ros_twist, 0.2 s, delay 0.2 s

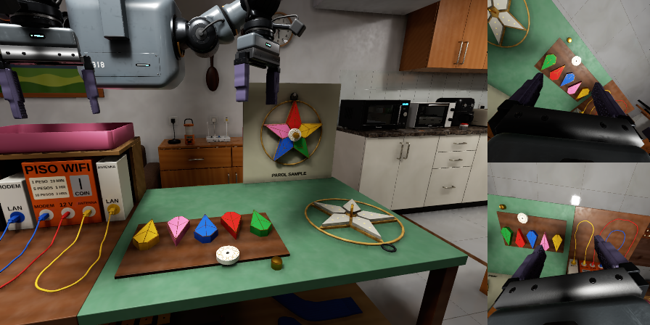R 458 36 377, 2 6 -100, 42 -91 -4, 94. L 339 393 396, 9 -2 -100, 68 -73 8, 94. Base. Camera 885 326 396, -96 6 -27, 6 100 0

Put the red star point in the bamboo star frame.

right_twist: {linear: {x: 0.000, y: 0.000, z: 0.000}, angular: {x: 0.00, y: 0.00, z: 0.00}}
right_gripper: {position: 0.094}
left_twist: {linear: {x: 0.040, y: -0.035, z: -0.090}, angular: {x: -0.28, y: -0.24, z: -0.36}}
left_gripper: {position: 0.094}
cmd_vel: {linear: {x: 0.000, y: 0.000}, angular: {z: 0.00}}
